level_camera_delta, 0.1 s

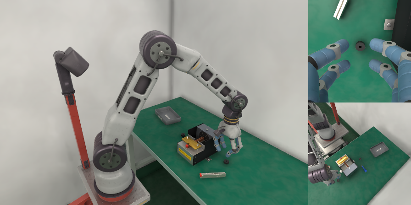R 307 624 722, 0 100 -2, -56 1 83, 30, tips 18 -23 146, 18 23 147, -18 23 146, -18 -24 146. Base. Camera 715, -1 46 89, 100 3 0

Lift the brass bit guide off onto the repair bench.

R499459501500500500500t500500500i500500500m500501500r500500500 B500500500
